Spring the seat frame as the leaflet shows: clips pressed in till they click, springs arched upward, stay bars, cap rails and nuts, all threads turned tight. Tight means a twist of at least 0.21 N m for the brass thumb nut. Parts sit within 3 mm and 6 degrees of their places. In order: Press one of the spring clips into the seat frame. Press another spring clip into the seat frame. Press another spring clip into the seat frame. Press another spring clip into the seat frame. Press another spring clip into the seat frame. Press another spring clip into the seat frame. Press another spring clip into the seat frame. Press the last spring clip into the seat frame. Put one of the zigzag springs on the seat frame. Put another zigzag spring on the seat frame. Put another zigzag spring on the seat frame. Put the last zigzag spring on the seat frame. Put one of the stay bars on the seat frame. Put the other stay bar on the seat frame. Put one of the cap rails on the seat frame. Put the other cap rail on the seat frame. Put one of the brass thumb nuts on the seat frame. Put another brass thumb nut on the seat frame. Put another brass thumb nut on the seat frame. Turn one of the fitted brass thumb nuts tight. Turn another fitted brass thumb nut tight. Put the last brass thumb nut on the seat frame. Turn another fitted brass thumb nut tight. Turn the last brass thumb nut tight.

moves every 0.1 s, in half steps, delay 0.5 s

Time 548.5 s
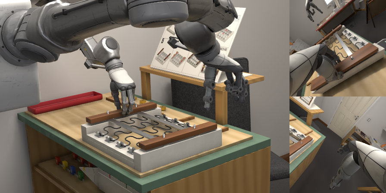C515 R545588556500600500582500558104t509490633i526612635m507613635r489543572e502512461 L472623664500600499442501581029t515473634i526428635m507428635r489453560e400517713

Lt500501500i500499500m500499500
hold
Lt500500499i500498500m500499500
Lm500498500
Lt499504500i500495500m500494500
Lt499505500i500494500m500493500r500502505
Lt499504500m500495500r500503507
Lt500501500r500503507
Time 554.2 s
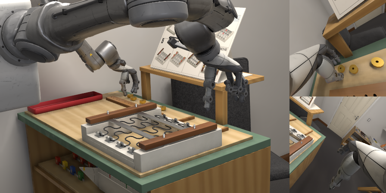C515 R545588556500600500582500558104t509490633i526612635m507613635r489543572e502512461 L474638777503600503437504422039t514477634i526422636m507422636r489457571e398535715

Lt501496501i500506500m500506500
hold
Lt501495500i500506500m500506500
Lt501493500i500506500m500506500
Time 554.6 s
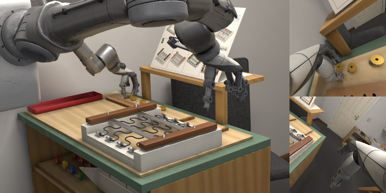C515 R545588556500600500582500558104t509490633i526612635m507613635r489543572e502512461 L474640777503600503437504422039t514477634i526422636m507422636r489457571e398537715

Lt501493500i500506500m500506500
Li500501500m500506500
Lt501492499m500506499
Lt501496499m500506500
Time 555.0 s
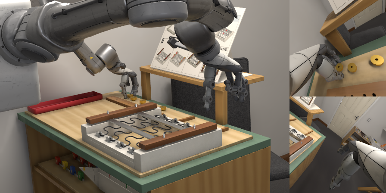C515 R545588556500600500582500558104t509490633i526612635m507613635r489543572e502512461 L474639777503600503437504422030t514474635i526428636m506428636r489457571e398537715

Lt501492498i500504499m500502499
Lt501487497i499507499m500504498r500499498
Lt502481495i499509498m500506496r500500497
L498496499t502482495r500500497
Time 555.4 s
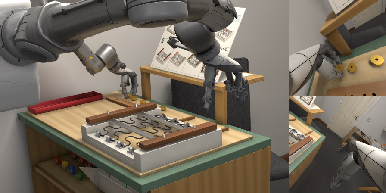C515 R545588556500600500582500558104t509490633i526612635m507613635r489543572e502512461 L473639777503600503437504422022t515471635i526431636m506434636r489457571e398537715

L498482499t502482495i499508497m500507497r500500497e502492501
L495462495t501483495i498509497r500500497e488478507
L484446477t501483495r500500497e457460511
L473440455t501483495r500500497e444452513
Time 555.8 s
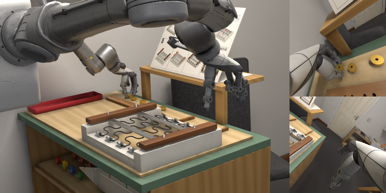C515 R545588556500600500582500558104t509490633i526612635m507613635r489543572e502512461 L474639777503600503437504422019t515469635i526433636m507435635r489456570e398537715

L476440429t501483496r500499497e441450510
L486450409t501483496r500499497e453456505
L500462398t501483495r500499497e473462501
L507472394t501483495
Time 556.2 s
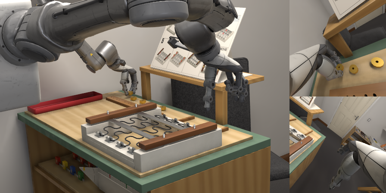C515 R545588556500600500582500558104t509490633i526612635m507613635r489543572e502512461 L473633776503600503437504422018t515468635i526433636m507435635r489456566e393532717

L514478392t501483495r500499498
L516484390t501483495r500498499
L521488389t501483495e526488495
L523488390t501483495e540490492
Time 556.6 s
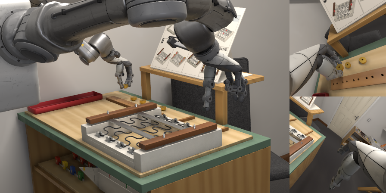C515 R545588556500600500582500558104t509490633i526612635m507613635r489543572e502512461 L470623759503600504438505422018t515468635i526433636m507435635r489455562e381522718

L522490392t501483495e540492492
L522490392t501483495e544496492
L522490394499502502500t501484495e551498489
L522490394t501484495e553500488
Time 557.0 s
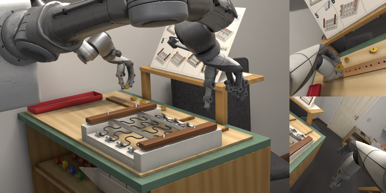C515 R545588556500600500582500558104t509490633i526612635m507613635r489543572e502512461 L473619736503600503438505422018t515468635i526433636m507435635r489453560e382519718

L522490394t501483495e561502484
L522488394t501483495e569500478
L522488394t501483495e572500474
L522492394t501484495e575504471
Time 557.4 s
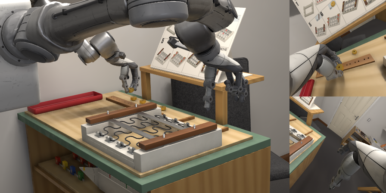C515 R545588556500600500582500558104t509490633i526612635m507613635r489543572e502512461 L479617714503600503437504422018t515468635i526433636m507435635r489453560e390518716

L522490394t501484495e576506467
L521490396t501484495e574506465
L521490396t501484496e579506456
L521488396t501484496e578506451
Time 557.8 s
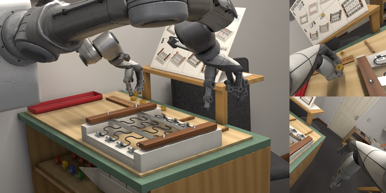C515 R545588556500600500582500558104t509490633i526612635m507613635r489543572e502512461 L483615691502600503437504422018t515468635i526433636m507435635r489453560e403518712

L519488395t501484496e577504447
L520490393t501483495e576504443
L522490394t501483495e577506434
L521490396t501483495e571506433
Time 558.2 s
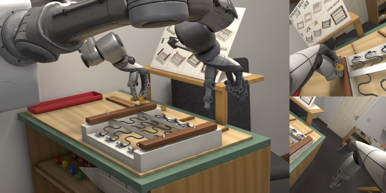C515 R545588556500600500582500558104t509490633i526612635m507613635r489543572e502512461 L489613669502600503437504422018t515468634i526433636m507435635r489453560e419519704

L521488396t501484495e569506426
L519490395t500484496i499509497e562508426
L522488394t500484496e560508421
L521490396t500484496e554510420
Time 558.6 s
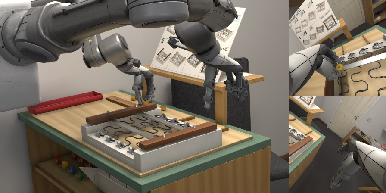C515 R545588556500600500582500558104t509490633i526612635m507613635r489543572e502512461 L493611647502600503437504422018t515468635i526433636m507435635r489453560e435520692

L521490396t500483495e551510415
L521494396t501483495e546510411
L522498394t501483495
L518506399t500483495
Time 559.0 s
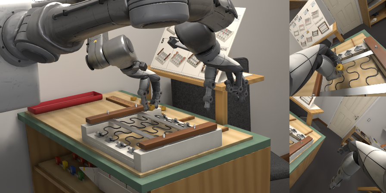C515 R545588556500600500582500558104t509490633i526612635m507613635r489543572e502512461 L498610624502600503437504422018t515469635i526433635m507435635r489453560e449521676

L514514421499502498500t500483495
L508524450t500484495
L504526478t500484495
L499522496t500484495
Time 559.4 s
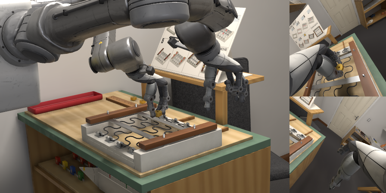C515 R545588556500600500582500558104t509490633i526612635m507613635r489543572e502513461 L504609602502600503437504422018t515469635i526433635m507435635r489453560e459524657

L496512501t500483496
L496502501t500483496
Lt500484496
Lt501483495
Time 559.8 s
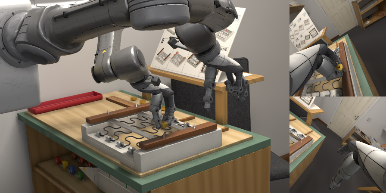C515 R545588556500600500582500558104t509490633i526612635m507613635r489543572e502512461 L506613590502600503437504423018t515469634i526433635m507435635r489453560e463529646

Lt501483495
Lt501483495
L497496503t500484495
Lt500484495
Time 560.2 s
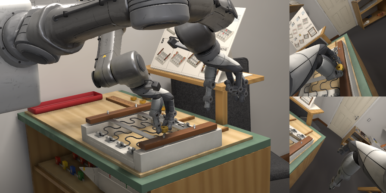C515 R545588556500600500582500558104t509490633i526612635m507613635r489543572e502512461 L506615590503600503436504423018t515469635i526433635m507435635r489453560e463530646

Lt500484495
L498498501t500484495
Lt500484496
Lt500484496
L498500501499500502500t500484496
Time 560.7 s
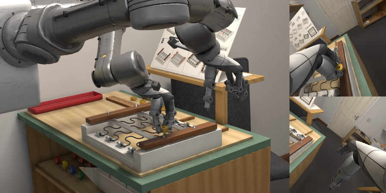C515 R545588556500600500582500558104t509490633i526612635m507613635r489543572e502512461 L506615590503600503436504423018t515469635i526433635m507435635r489453560e463530646

L496502505498500501500t501483496
L496502505498500501500t501483495
L497504503498500501500t501483495e500500500
L498506501t501484495
L496508501t501484495
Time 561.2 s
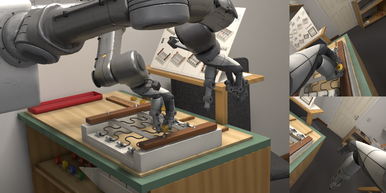C515 R545588556500600500582500558104t509490633i526612635m507613635r489543572e502512461 L506615590502600503436504423018t515469635i526433635m507435635r489453560e463530646

L496508501t501484495
Lt501484496
Lt501484496
Lt501484496
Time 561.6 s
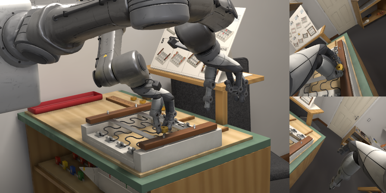C515 R545588556500600500582500558104t509490633i526612635m507613635r489543572e502511461 L506616591501600501436502423018t515469635i526433635m507435635r489453560e462530647

Lt501484496
L498500501t501484496
L498506501t501484495
L496508501t500492498i499504499m500503499
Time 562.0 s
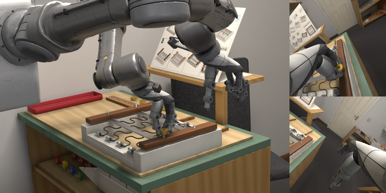C515 R545588556500600500582500558104t509490633i526612635m507613635r489543572e502512461 L506618591501600501436501423018t515469634i526433635m507435635r489453560e462531647

Lt500499500i500499500m500499500
L498500501t500501500
Li500499500m500499500
Lt500501500m500499500
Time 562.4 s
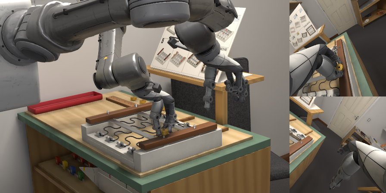C515 R545588556500600500582500558104t509490633i526612635m507613635r489543572e502512461 L506618591501600501436501423018t515469635i526433635m507436635r489453560e462532647

Lt500501500i500499500m500498500
Lt499504500i500495500m500495500
Lt499506499i500494500m500492500r500502505
Lt500503499m500493500r500503507
Lt500500499i499498500r500503507
Lt500498500r500501506
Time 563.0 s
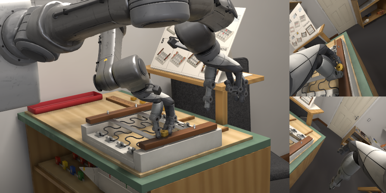C515 R545588556500600500582500558104t509490633i526612635m507613635r489543572e502512461 L506619591501600501436501423023t515471635i526431636m507434635r489453560e462532647

hold
L498486501t500502500i500497500m500496500r500500503
L496466507
L491460531500498500500i500497500
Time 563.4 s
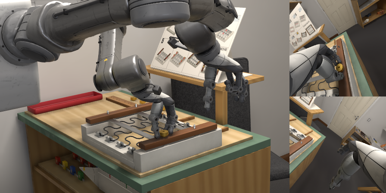C515 R545588556500600500582500558104t509490633i526612635m507613635r489543572e502512461 L506619591501600501436501423034t514475634i526425636m507426635r489456567e462532647

L485470568500494500500e481470559
L481484598500494500500e472472577
L479494611500494500500
L479502611
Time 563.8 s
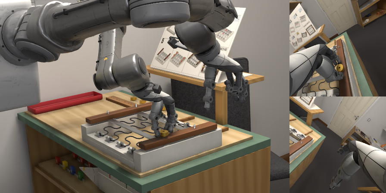C515 R545588556500600500582500558104t509490633i526612635m507613635r489543572e502512461 L506616591501600501436502423037t514476634i526423636m507423635r489457571e462531648

L480504609502496501500
L480504607502496501500e451490578
L480506607500496500500e449492571
L479506611500496500500e445490570
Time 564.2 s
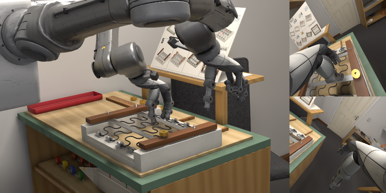C515 R545588556500600500582500558104t509490633i526612635m507613635r489543572e503511461 L503612609502600501439502420039t514477634i525422636m507421635r489457571e456525664

L479506611502494501500
L479508611
L480508609501496498500
L480508609501494498500e437494555
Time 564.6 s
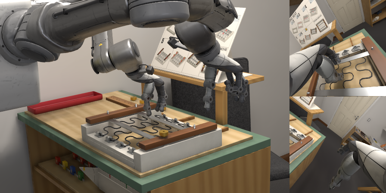C515 R545588556500600500582500558104t509490633i526612635m507613635r489543572e502512461 L500614632501600501442502419039t514477634i525422636m507421635r489457571e446524681

L480506609
L480506609502494501500
L480506609e442498538
L478508608500494500500e440496535
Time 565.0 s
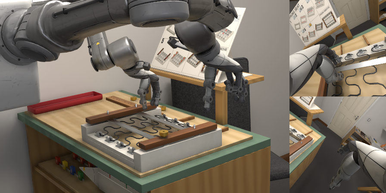C515 R545588556500600500582500558104t509490633i526612635m507613635r489543572e502511461 L496615656501600502444502417039t514477634i525422636m507421635r489457571e432523695

L480506609501494498500e444498530
L479506611e444502528
L480506609501496498500e447502525
L480508609501494498500e455506521
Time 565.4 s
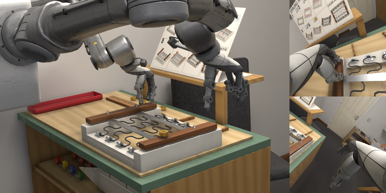C515 R545588556500600500582500558104t509490633i526612635m507613635r489543572e502512461 L492617678501600502447502415039t514477634i525422636m507421635r489457571e419521705

L480508609e458506517
L480506609502496499500e463506514
L478506608502494501500e468510512
L480506609500494500500e474512509
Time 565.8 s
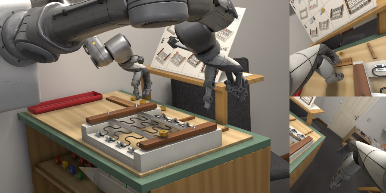C515 R545588556500600500582500558104t509490633i526612635m507613635r489543572e502512461 L488619701501600502450502413039t514477634i525422636m507421635r489457571e406520711

L480508609501496498500e481512507
L480510609502496499500
L480514607502496499500
L481522605501494498500
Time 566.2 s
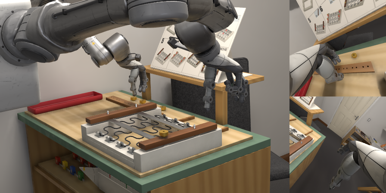C515 R545588556500600500582500558104t509490633i526612635m507613635r489543572e502512461 L484621725501600503453503412039t514477634i525422636m507421635r489457571e398521714

L482530601501494498500e513536499
L485540583502496499500e518538497
L489544553502498499500
L493536525
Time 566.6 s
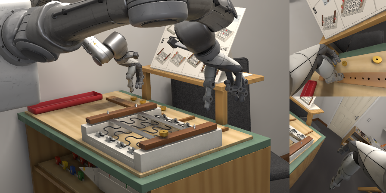C515 R545588556500600500582500558104t509490633i526612635m507613635r489543572e502512461 L481624748501600503456503410039t514477634i525422636m507421635r489457571e394524716

L496518505
hold
L499498498
hold
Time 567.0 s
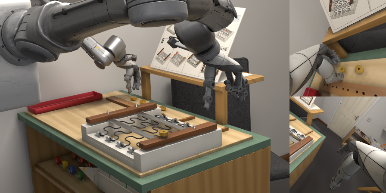C515 R545588556500600500582500558104t509490633i526612635m507613635r489543572e502512461 L478631765501600503459503409039t514477634i525422636m507421635r489457571e396531716

L501506498
L501516498500498500500
L501522498
L499524498
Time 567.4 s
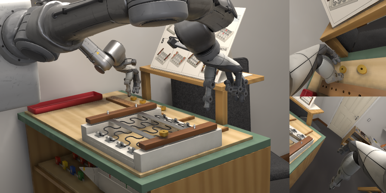C515 R545588556500600500582500558104t509490633i526612635m507613635r489543572e502512461 L477634766502600503459503409039t514477634i525422636m507421635r489457571e396534716

L499520496
hold
hold
Lt500499500i500502500m500502500
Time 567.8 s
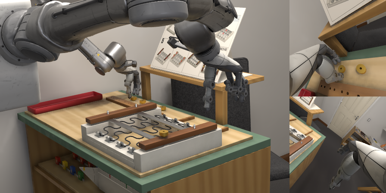C515 R545588556500600500582500558104t509490633i526612635m507613635r489543572e502512461 L478637766501600503460503409039t514477634i525422636m507421635r489457571e397536715

Lt501495500i500505500m500505500
Li500505500
Li500506500m500505500
Lt500497500i500506500m500505500
Lt500497501i500506500m500505500
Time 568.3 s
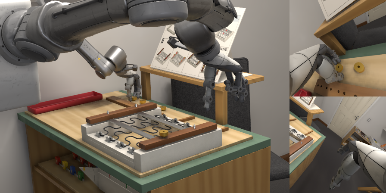C515 R545588556500600500582500558104t509490633i526612635m507613635r489543572e502512461 L478640766501600503460503409039t514477634i525422636m507422635r489457571e398539715

Li500506500m500505500
Lt501496500i500506500m500505500
Lt500499500i500501500m500505500
Li500500499m500503500
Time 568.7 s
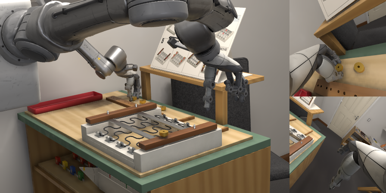C515 R545588556500600500582500558104t509490633i526612635m507613635r489543572e502512461 L478640766501600503460503409027t515472634i525429636m507428635r489457571e397539715

Lt501492498i499505498m499502499
Lt501486497i499508498m499504498r500500497
L498498499t502485496
L498480499t501487497m500504498r500500497
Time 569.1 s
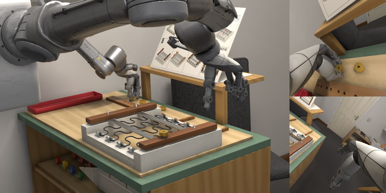C515 R545588556500600500582500558104t509490633i526612635m507613635r489543572e502512461 L478639766501600503460503409022t515471635i526434636m507433636r489457571e397538715

L499460496t501487497r500500497
L505444474t501488497i498509498m500505498r500500497e495458503
L512440449500502500500t501487497i498509497r500500497e500454500
L524446424t501487497r500500497e509458496
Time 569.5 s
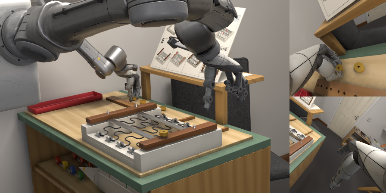C515 R545588556500600500582500558104t509490633i526612635m507613635r489543572e502512461 L478639766501600503460503409020t515470635i526434636m506434635r489457569e398538715

L531460405500502500500t501485496i498509497r500499497e519466493
L534472395500502500500t501484495i498509497m500506497r500499497e526476491
L534480393t501484495e532486488
L535484391499502502500t501484496r500499498e542490485
